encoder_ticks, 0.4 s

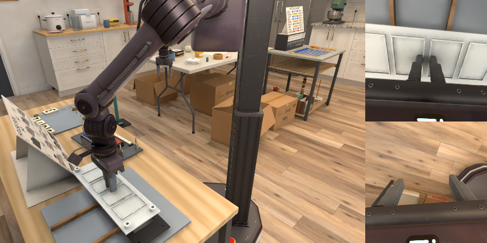R joints 62 68 -104 41 -54 21 2, 372 -669 118, 0 0 -100, -94 34 0, 85. L joints 75 79 -118 92 -47 -5 -29, 347 474 105, 1 0 -100, 76 -66 0, 14. Torso joints 851. Base. Camera 67 1029 618, 9 -89 -46, -99 -10 -1
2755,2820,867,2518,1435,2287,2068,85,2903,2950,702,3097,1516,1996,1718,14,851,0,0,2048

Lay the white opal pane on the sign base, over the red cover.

2753,2817,866,2513,1436,2288,2069,85,2930,2868,690,3266,1473,1879,1942,0,852,0,0,2048
